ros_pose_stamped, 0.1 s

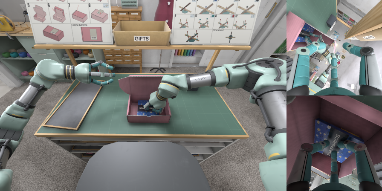R 485 -47 45, 25 25 -94, -96 19 -20, 26, tips 0 -23 146, 16 9 143, -20 11 146. L 539 160 240, 32 -91 -28, 87 16 47, 52, tips 0 34 146, 30 -17 146, -29 -17 146. Base. Head 0 46. Camera 103 3 545, 69 0 -72, 0 -100 0
right_pose: {position: {x: 0.4850, y: -0.0467, z: 0.0451}, orientation: {x: -0.635, y: 0.752, z: 0.014, w: 0.178}}
right_gripper: {position: 0.0264}
right_thumb: {thumb_x: 0.0000, thumb_y: -0.0227, thumb_z: 0.1463}
right_index: {index_x: 0.0159, index_y: 0.0093, index_z: 0.1428}
right_middle: {middle_x: -0.0195, middle_y: 0.0114, middle_z: 0.1465}
left_pose: {position: {x: 0.5388, y: 0.1602, z: 0.2403}, orientation: {x: 0.613, y: 0.513, z: -0.212, w: 0.562}}
left_gripper: {position: 0.0522}
left_thumb: {thumb_x: 0.0000, thumb_y: 0.0340, thumb_z: 0.1465}
left_index: {index_x: 0.0298, index_y: -0.0169, index_z: 0.1464}
left_middle: {middle_x: -0.0294, middle_y: -0.0173, middle_z: 0.1465}
base: {forward: 0.0000, left: 0.0000, turn_left: 0.000}
head: {pan: 0.001, tilt: 0.803}

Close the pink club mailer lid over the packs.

right_pose: {position: {x: 0.4825, y: -0.0510, z: 0.0307}, orientation: {x: -0.634, y: 0.754, z: 0.016, w: 0.172}}
right_gripper: {position: 0.0581}
right_thumb: {thumb_x: 0.0000, thumb_y: -0.0228, thumb_z: 0.1463}
right_index: {index_x: 0.0568, index_y: 0.0305, index_z: 0.1498}
right_middle: {middle_x: -0.0194, middle_y: 0.0110, middle_z: 0.1464}
left_pose: {position: {x: 0.5398, y: 0.1602, z: 0.2383}, orientation: {x: 0.612, y: 0.515, z: -0.215, w: 0.560}}
left_gripper: {position: 0.0525}
left_thumb: {thumb_x: 0.0000, thumb_y: 0.0351, thumb_z: 0.1465}
left_index: {index_x: 0.0305, index_y: -0.0168, index_z: 0.1466}
left_middle: {middle_x: -0.0295, middle_y: -0.0173, middle_z: 0.1463}
